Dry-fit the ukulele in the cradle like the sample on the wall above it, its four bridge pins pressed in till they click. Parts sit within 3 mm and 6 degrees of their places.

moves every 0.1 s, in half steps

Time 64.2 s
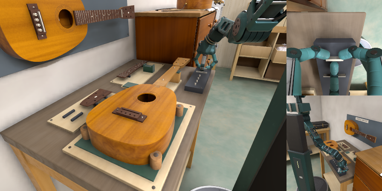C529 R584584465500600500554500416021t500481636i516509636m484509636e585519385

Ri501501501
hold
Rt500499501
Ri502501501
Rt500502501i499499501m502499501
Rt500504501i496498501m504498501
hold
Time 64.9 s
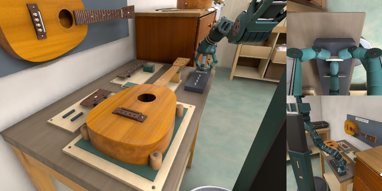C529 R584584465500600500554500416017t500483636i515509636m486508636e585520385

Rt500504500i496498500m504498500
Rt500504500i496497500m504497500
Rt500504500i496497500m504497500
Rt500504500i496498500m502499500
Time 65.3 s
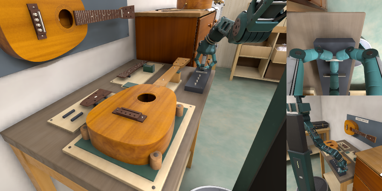C529 R584584465500600500554500416009t500487637i511506637m489506637e585520385

Rt500499500i495497500m499500500
hold
Ri495497500
Ri495497500
Rt500501500i498499499m502499499
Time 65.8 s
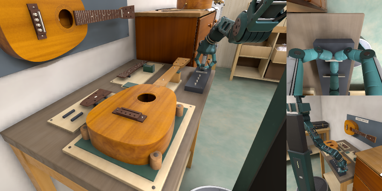C529 R585584465500600500554500416009t500486636i508505638m487507637e585520385

Rt500503498i496498496m505497497
Rt500504498i496498496m506497496
Ri495497496
R496504498500500500500
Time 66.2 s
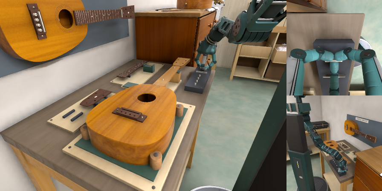C529 R585584465500600500554500416006t500489635i508505636m488507636e585520385

hold
hold
R496494496
R496482496
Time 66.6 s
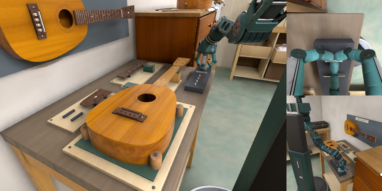C529 R585583465501600500554500416006t500490635i508505637m488507636e585520385

R496476496
R496470498i496498498m504498498
R494462495t500499500i497499498
R491452491
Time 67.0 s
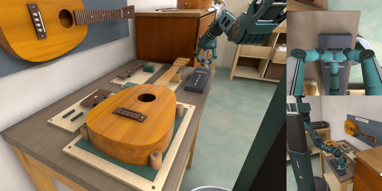C529 R583576464500600500554500416005t500489635i507504636m488507637e585521384

R479444484
R464442477498500500500
R441458465t500501500
R422478455i497498497m505497497
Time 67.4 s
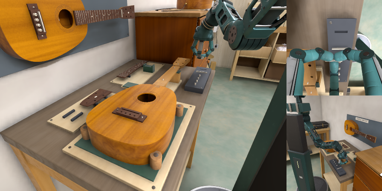C529 R573566458500600500554499416006t500489635i507504636m488507637e581524380

R412490450i496498497
R410492450i497498498
R414494452498500500500m504498498
R422498455i498499498
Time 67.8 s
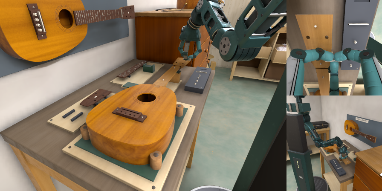C529 R554564447501600499554499416005t500489635i507504636m488507637e572530372

R435504464
R447510469
R460512476
R471512483
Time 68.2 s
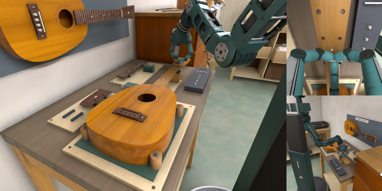C529 R543566440501600499554499416005t500489635i507504636m488507637e567533367

R485506491
hold
R500500500
hold
hold
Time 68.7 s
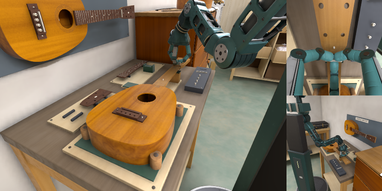C529 R542567440501600499554498416005t500489635i507504636m488507637e566534366

R502506500502494502500
R502510500502490502500
R500510500
R500506500
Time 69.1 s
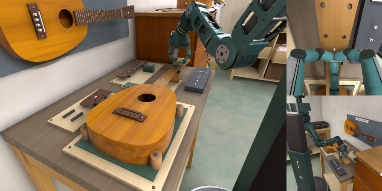C529 R542568440500600499558500418005t500489635i507504636m488507637e567534366

R500506500
R500506500
hold
hold
hold
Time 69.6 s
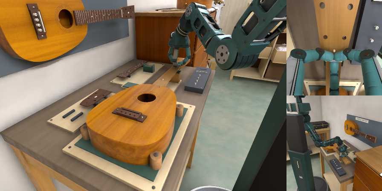C529 R542569440500600499558500418005t500489635i507504636m488507637e567534365

R500500500500498500500t500499500i499499499m503498498
Rt500496501i503502500m500500499
Rt500492501i508505500m496502499
Rt500492502i509505501m495503500
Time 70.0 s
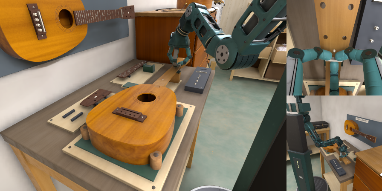C529 R542569440500600499558500419013t500484636i511507636m486508636e567534366

Rt500494501i508505501
Rt500498500
Rt500499500i502501500
hold
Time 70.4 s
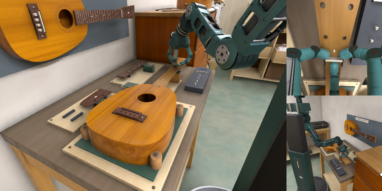C529 R542569440500600499558500419023t500480636i517510637m483510636e567534366

R500492500
R500476500
R506468501502496500500
R516474503500488500500
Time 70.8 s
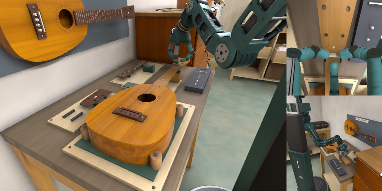C529 R543564440500600500560500420023t500480637i517510636m483510637e567534367

R526484506500478500500
R534496507500470500500
R539502508500466500500
R541504510500464500500
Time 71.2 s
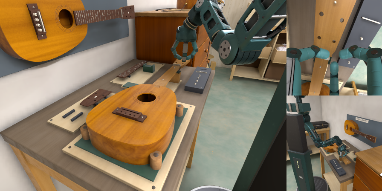C529 R551563442500600500577500436023t500480637i517510636m483510637e571532370

R541506510500464500500
R539506508500464500500
R539504508498464500500
R541504510498464500500
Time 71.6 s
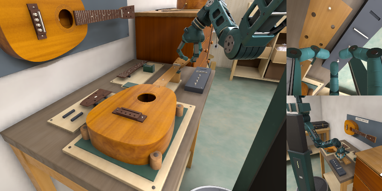C529 R559565444500600500592500460023t500480637i517510636m483510637e576530374

R541504510500464500500
R539506508500464500500
R539506510500466500500
R537506509500466500500
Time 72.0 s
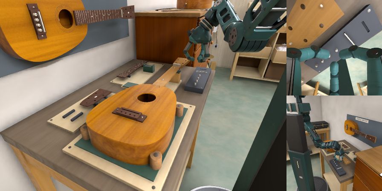C529 R568566446500600500599500486023t500480637i517510636m483510637e581526379

R533510509500466500500
R529518509500470500500
R527528512500480500500
R523542516
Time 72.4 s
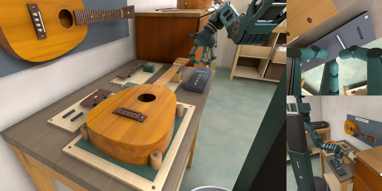C529 R575571448500600500600501505023t500480637i517510636m483510637e584521384

R517552518500498498500
R513552515
R509542511
R504530504
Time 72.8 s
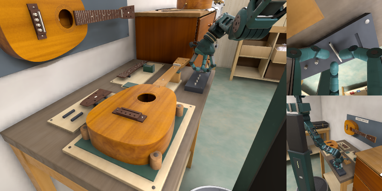C529 R577582451500600499600500505023t500480637i517510636m483510637e586517387

R500520502
R500516500
R500512500
hold
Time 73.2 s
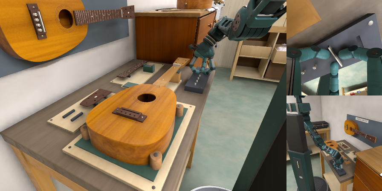C529 R577584451500600500600500505023t500480636i517510636m483510636e586517388

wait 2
Rt500505500i496498500m504498500
hold
Rt500505500i496498500m504498500
Rt500504500i496498500m504498500
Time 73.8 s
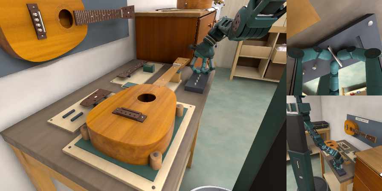C529 R577584451500600500600500505014t500485636i514508636m486508636e586517388

Rt500503500i496498500m504498500
Rt500503500i496498500m504498500
Rt500504500i496498500m504498500
Ri500500501m504498500
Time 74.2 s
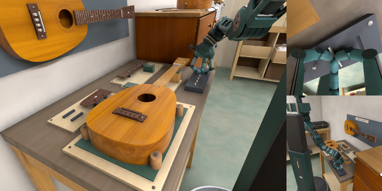C529 R577584451500600500600500505006t500489636i510506636m490506636e586517388

Rt500499500m504498500
Rt500498500m504498500
Rm505497500
Rt500501500i498499499m501499499
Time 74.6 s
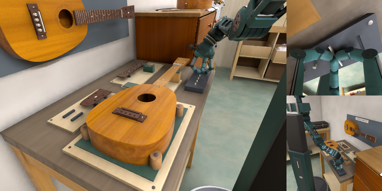C529 R577584451500600500600500505006t500488636i511506637m493504637e586517388

Rt500504498i495497497m503498497
Ri495497496m504498496
Ri495497497
hold
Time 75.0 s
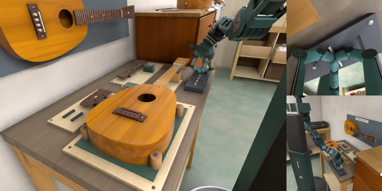C529 R577584451500600500600500505003t500491635i510506636m492504636e586517388

hold
hold
R500492502
R500480500
R500474500
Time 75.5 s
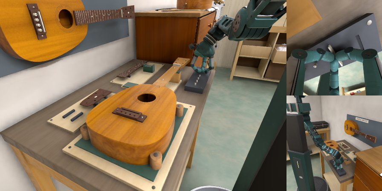C529 R577582451500600500600500505003t500491635i510506636m493504636e586517387

R498472496
R491462485
R482454474m503498498
R471446459i496498498
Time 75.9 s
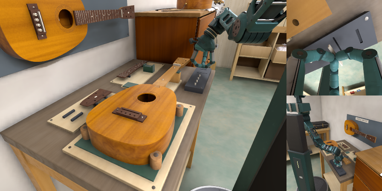C529 R575574448500600500600500505003t500491635i510506636m493504636e585521384

R459444446
R444460435500502502500i495497497m504498497
R434478428
R427488423500502502500
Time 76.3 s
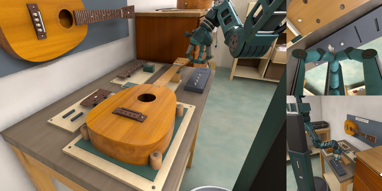C529 R564565435500600501600500504003t500491635i510506636m493504636e579530373

R427492421502502502500
R431494420
R433494418
R437494416496500500500
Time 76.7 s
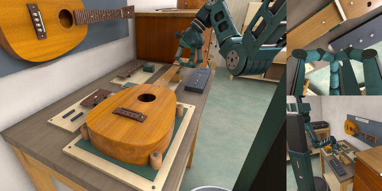C529 R548564417499600502600501504003t500491635i510506636m493504636e573538359

R442496412496498500500
R446498411496498500500
R448500407496498500500
R450500407i496498498m503498498
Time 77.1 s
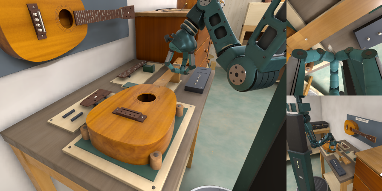C529 R536563397500600500600500505003t500491635i510506636m493504636e570543346

R450500407i495497497m504498497
R448498407i496498498m503498498
R448498407m502499498
R450500407m503498498
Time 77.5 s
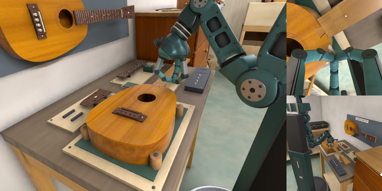C529 R524563376500600500600500505003t500491635i510506637m493504636e571545334

R450500407i496498497
R448500407
R444500411
R435498422i495497497
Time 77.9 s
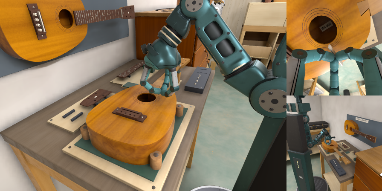C529 R513563356500600500600500505003t500491635i510506637m493504636e573546327

R423500435m504498497
R420502449
R423504459
R440504473
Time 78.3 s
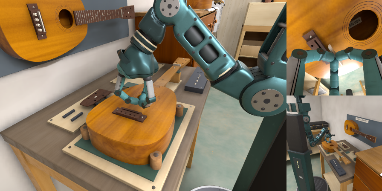C529 R496563344500600499600500505003t500491635i510506637m493504636e564545328

R463506485
R483504492i496498497m503498498
Rm502499498
hold
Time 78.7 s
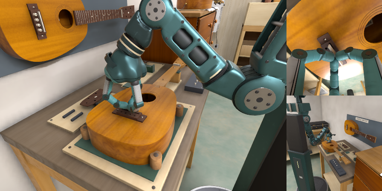C529 R491564341500600499600500505003t500491635i510506637m493504636e561544328

hold
R500506500493504505500
R500510498487506511500
R502508498491504509500
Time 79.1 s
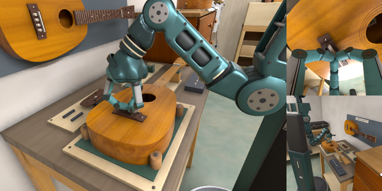C529 R491565341496600494600504502003t500491635i510506637m493504636e563544328

R502506498
hold
R500506500
hold
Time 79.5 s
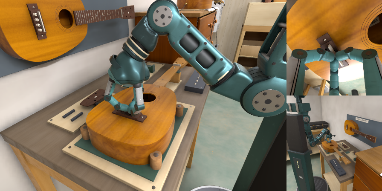C529 R491566341494600493600506502003t500491635i510506637m493504636e565545328

R500504500
hold
hold
hold
Rt500499500i497498498
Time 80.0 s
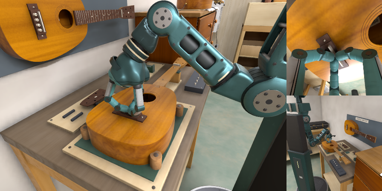C529 R491567341494600493600506502003t500491635i510506637m493504636e565545328

Rt500496501i501500499m498501500
Rt500492501i504502499m493504500
Rt500492502i505503500m492505501
Rt500494501i505503501m492504501
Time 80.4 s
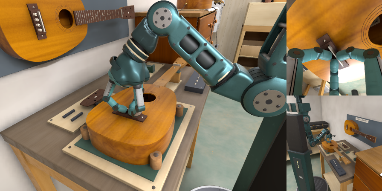C529 R491567341494600493600506502013t500484636i513507636m488507636e565545328

Ri503502501m496502501
Rt500499500
hold
R500492500
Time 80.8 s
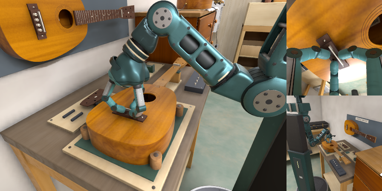C529 R491567341494600493600506502020t500482637i516509637m484509637e565545328

R500476500
R509468511500502500500
R526474528500508498500
R546486548500512498500
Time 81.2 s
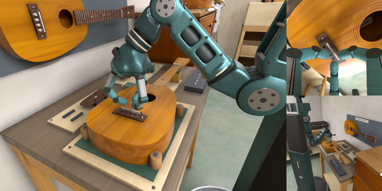C529 R493561344494600494600506499020t500482637i516509637m484509637e564545329

R564496566500518498500
R573502577500520496500
R575504579502522496500
R573504577502522496500
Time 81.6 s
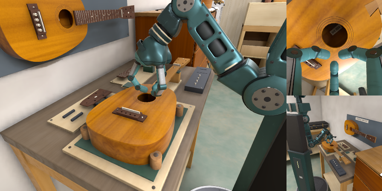C529 R509561360495600495599504484020t500482637i516509637m484509637e570545329

R573504577502520496500
R573504579502520496500
R573506579502522496500
R573508579502522496500
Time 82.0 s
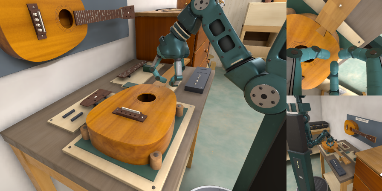C529 R525562377496600496595503469020t500482637i516509637m484509637e573545330

R571512579502520496500
R571518579503520494500
R569522578503522494500
R569526578504522496500
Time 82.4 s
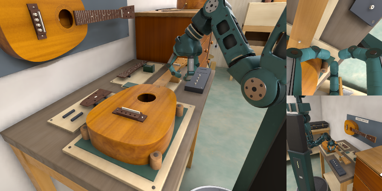C529 R541566394498600497589501454020t500482637i516509637m484509637e574545335

R569530576504522496500
R564532572502520496500
R554534565502516496500
R541540554502510498500
